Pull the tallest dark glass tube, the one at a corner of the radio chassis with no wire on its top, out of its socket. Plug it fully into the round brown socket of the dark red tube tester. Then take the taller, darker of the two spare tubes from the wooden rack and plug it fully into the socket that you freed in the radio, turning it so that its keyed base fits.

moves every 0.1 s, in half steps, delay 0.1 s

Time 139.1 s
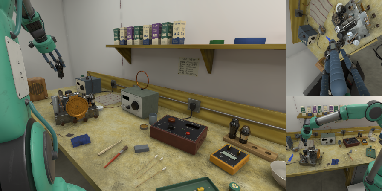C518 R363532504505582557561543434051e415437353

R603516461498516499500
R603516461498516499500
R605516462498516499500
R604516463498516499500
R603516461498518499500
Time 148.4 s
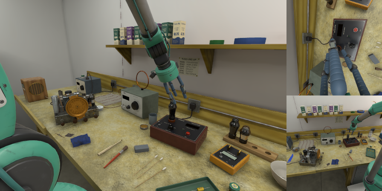C518 R549564441544586527525517405057e467429328

R541504486485466493500
R539504485485466493500
R538504486485466493500
R541506489485464493500
R540506490486464495500
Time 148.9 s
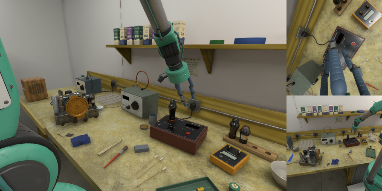C518 R560566437540588527554502416057e473427330

R540504490486464495500
R539506489486464495500
R540506490488464493500
R540504490489464494500
R539508492488464496500
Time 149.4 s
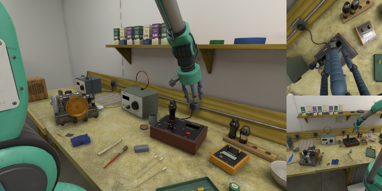C518 R570567435535589529578490438057e480426332

R540508493489464494500
R538508494489464494500
R540504493489464494500
R539506495489462494500
R539508495491462496500
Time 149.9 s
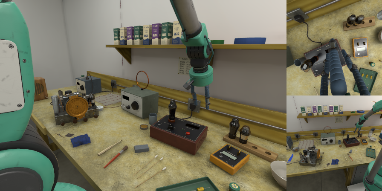C518 R581569433529591531593481469057e488428335

R539508495491464496500
R539510495491464496500
R538508496491462496500
R539508495491462496500
R541508496491464496500
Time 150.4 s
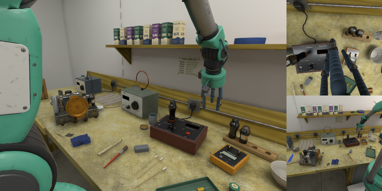C518 R591572432521593531597476503057e497432337

R540508498491464496500
R538508496491464496500
R539508495491464496500
R542510494491462496500
R546510495491462496500
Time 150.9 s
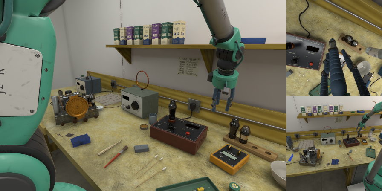C518 R601574431514595529589475537057e506437340

R552514494491464496500
R560518493491466496500
R566522490492472497500
R564524491496480499500
R549522495498490499500
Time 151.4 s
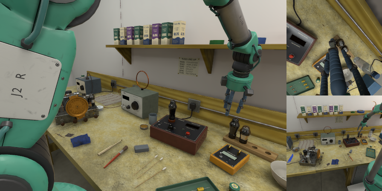C518 R616578429508596525572477566057e519446344

R535514497
R514506498
R506500499
hold
hold
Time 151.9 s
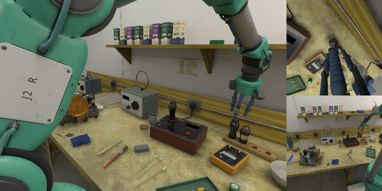C518 R624582428507597525569477569057e525451345

hold
hold
R500510503
R501524506
R504542508500502500500
R504550511500504500500
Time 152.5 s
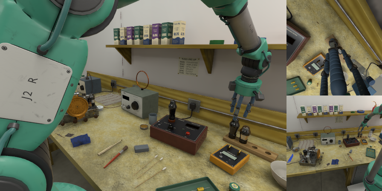C518 R624584429508597525569477569057e526452346

R504554511500504500500
R504552511500504500500
R504540508
R502530507
R501520506
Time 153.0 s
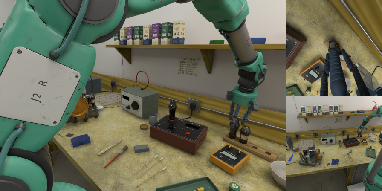C518 R625597431508597524571477567057e530459350

R500518503
R502512501
hold
hold
hold
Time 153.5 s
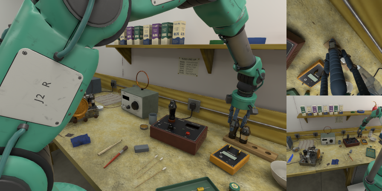C518 R626601432508597524571477567057e531462351

R500500500
R500500500500500500478
hold
hold
hold
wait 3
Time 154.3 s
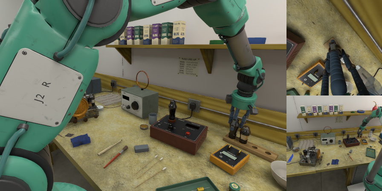C518 R626601432508597524571477567047e531462351

hold
R500486500
R500472500
R500458500
R498452499500502500500
R491436496500504500500
R477420490501506498500
